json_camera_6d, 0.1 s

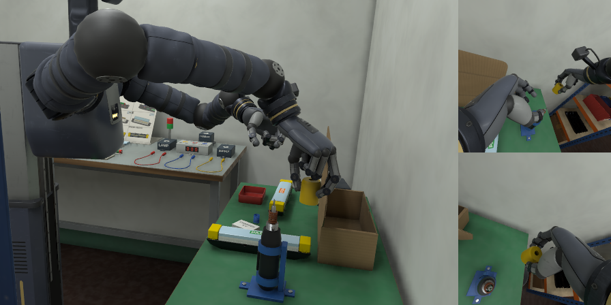R 154 66 764, -6 97 25, 87 17 -46, 29, tips 14 25 124, 24 69 125, 6 68 125, -10 43 56, -22 42 51. L 88 -23 937, -12 66 -74, -99 -8 9, 19, tips 16 -23 124, 16 -70 125, 6 -43 74, -10 -40 65, -21 -39 59. Base. Camera 516, 5 -97 -24
{"right": {"position": [0.154, 0.066, 0.764], "rotation": [0.490, -0.192, 0.850, 0.870, 0.170, -0.463], "gripper": 0.029, "thumb": [0.014, 0.025, 0.124], "index": [0.024, 0.069, 0.125], "middle": [0.006, 0.068, 0.125], "ring": [-0.010, 0.043, 0.056], "little": [-0.022, 0.042, 0.051]}, "left": {"position": [0.088, -0.023, 0.937], "rotation": [-0.006, -0.744, -0.668, -0.993, -0.076, 0.093], "gripper": 0.019, "thumb": [0.016, -0.023, 0.124], "index": [0.016, -0.070, 0.125], "middle": [0.006, -0.043, 0.074], "ring": [-0.010, -0.040, 0.065], "little": [-0.021, -0.039, 0.059]}, "base": [0.000, 0.000, 0.000]}

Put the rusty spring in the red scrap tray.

{"right": {"position": [0.170, 0.072, 0.744], "rotation": [0.489, -0.193, 0.850, 0.871, 0.164, -0.464], "gripper": 0.014, "thumb": [0.018, 0.049, 0.117], "index": [0.021, 0.055, 0.121], "middle": [0.006, 0.057, 0.121], "ring": [-0.011, 0.043, 0.056], "little": [-0.022, 0.042, 0.051]}, "left": {"position": [0.114, 0.029, 0.925], "rotation": [-0.106, -0.697, -0.709, -0.962, -0.107, 0.249], "gripper": 0.026, "thumb": [0.015, -0.018, 0.124], "index": [0.015, -0.076, 0.125], "middle": [0.006, -0.043, 0.074], "ring": [-0.010, -0.040, 0.066], "little": [-0.021, -0.039, 0.059]}, "base": [0.000, 0.000, 0.000]}
